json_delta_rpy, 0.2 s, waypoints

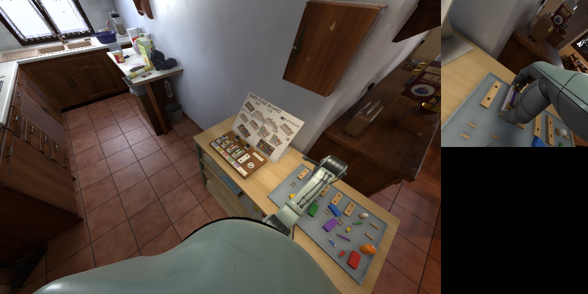R 654 -341 900, 0 0 -100, 84 -54 0, 71, tips 19 11 149, 31 101 150, 8 101 150, -13 51 68. Base. Camera 104 23 1614, 62 21 -76, 32 -95 0

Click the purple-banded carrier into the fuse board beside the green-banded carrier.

{"arm": {"position": {"x": 3.2, "y": 47.4, "z": 6.9}, "rotation": {"roll": 0.0, "pitch": 0.1, "yaw": 0.1}, "grip": 0.49, "thumb": {"thumb_x": 2.3, "thumb_y": 32.8, "thumb_z": -5.1}, "index": {"index_x": -1.2, "index_y": -16.6, "index_z": -1.1}, "middle": {"middle_x": -0.4, "middle_y": -17.8, "middle_z": -3.1}, "ring": {"ring_x": 0.0, "ring_y": 0.2, "ring_z": -0.4}}}
